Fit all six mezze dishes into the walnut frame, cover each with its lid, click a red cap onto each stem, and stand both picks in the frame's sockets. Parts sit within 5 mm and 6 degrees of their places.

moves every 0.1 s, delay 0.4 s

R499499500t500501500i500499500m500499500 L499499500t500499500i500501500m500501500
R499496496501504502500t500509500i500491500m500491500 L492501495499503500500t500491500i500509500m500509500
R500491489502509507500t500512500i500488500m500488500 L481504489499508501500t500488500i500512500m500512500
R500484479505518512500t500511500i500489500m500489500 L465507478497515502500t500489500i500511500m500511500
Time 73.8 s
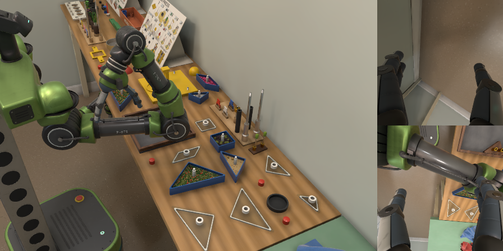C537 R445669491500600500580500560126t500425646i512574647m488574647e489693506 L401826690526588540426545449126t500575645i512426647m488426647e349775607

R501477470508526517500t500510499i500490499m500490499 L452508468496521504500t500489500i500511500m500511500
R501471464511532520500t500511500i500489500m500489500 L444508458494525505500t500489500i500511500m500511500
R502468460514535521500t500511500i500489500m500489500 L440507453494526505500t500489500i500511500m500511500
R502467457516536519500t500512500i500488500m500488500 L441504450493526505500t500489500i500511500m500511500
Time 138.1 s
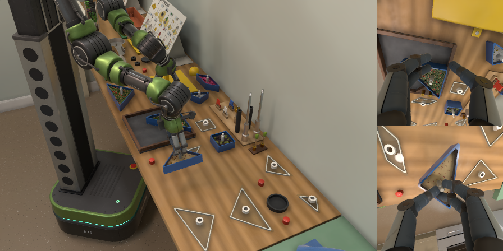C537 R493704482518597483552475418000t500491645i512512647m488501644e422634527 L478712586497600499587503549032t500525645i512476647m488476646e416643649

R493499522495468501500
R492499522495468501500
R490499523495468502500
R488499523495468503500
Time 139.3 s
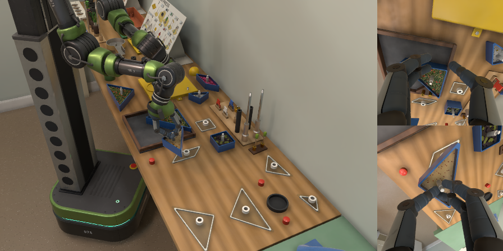C537 R485704505528596498594473520000t500491645i512512647m488501644e406642543 L478712586497600499587503549032t500525645i512476647m488476646e416643649

R472499528502468506500
R474499527502468505500
R477500525502468503500
R480502523501468501500
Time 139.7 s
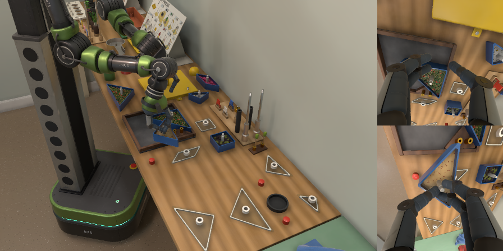C537 R476704514519598507582481554000t500491645i512512647m488501644e397643548 L478712586497600499587503549032t500525645i512476647m488476646e416643649

R483506521501468500500
R485511519501470499500
R488517514501477499500
R491521510501484499500
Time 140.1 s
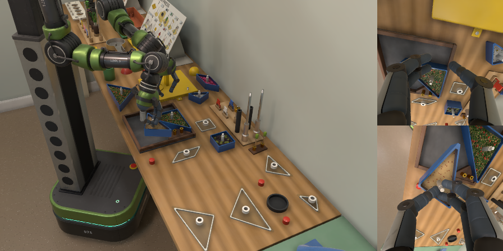C537 R467704523509599515556483581000t500491645i512512647m488501644e387644551 L478712586497600499587503549032t500525645i512476647m488476646e416643649

R495516505
R498508503
hold
hold
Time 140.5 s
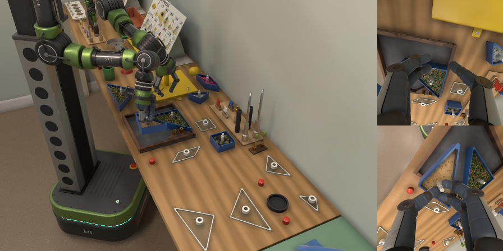C537 R462709529504598518527482595000t500491645i512512647m488501644e380644552 L478712586497600499587503549032t500525645i512476647m488476646e416643649

hold
hold
hold
R499499500
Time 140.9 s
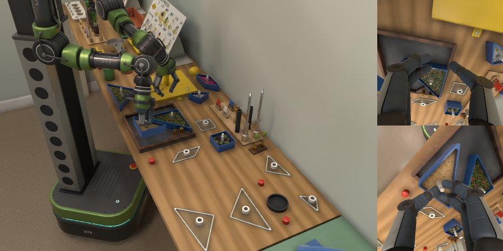C537 R462712530503598518522481596000t500491645i512512647m488501644e379644553 L478712586497600499587503549032t500525645i512476647m488476646e416643649

Rt500508497i500484493 L499500500
R499500500
hold
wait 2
R498499499497500498500
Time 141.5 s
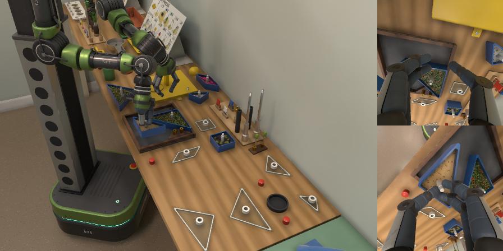C537 R462712530503598518523481596000t500491645i512511647m488501644e379644553 L478712586497600499587503549032t500525645i512476647m488476646e416643649

R496500498496501496500
R496501498496501496500
R497502499
R499504500
R500507501
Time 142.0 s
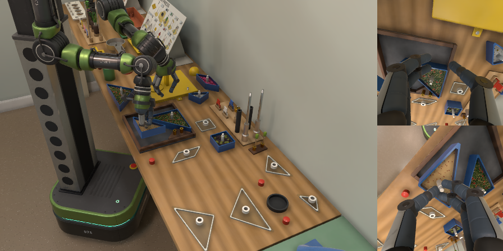C537 R462712530504598518523482596000t500491645i512511647m488501644e379644553 L478712585497600499587503549032t500525645i512476647m488476646e416643649

R500511501
R500515501
R499517500
R499518500
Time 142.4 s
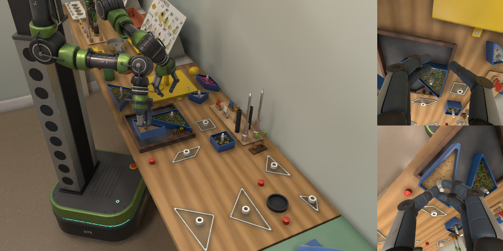C537 R461713529507599514523484596000t500491645i512511647m488501644e377643553 L478712586497600499587503549032t500525645i512476647m488476646e416643649

R498516498
R497513497
R497509497
R498506499
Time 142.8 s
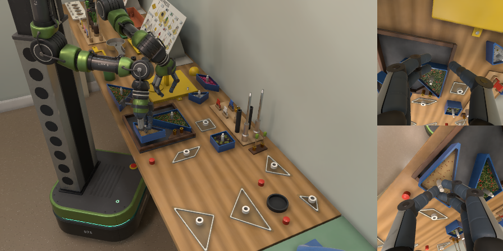C537 R461719529507599514523484596000t500491645i512511647m488501644e378644553 L478712585497600499587503549032t500525645i512476647m488476646e416643649

R499503500
hold
hold
hold
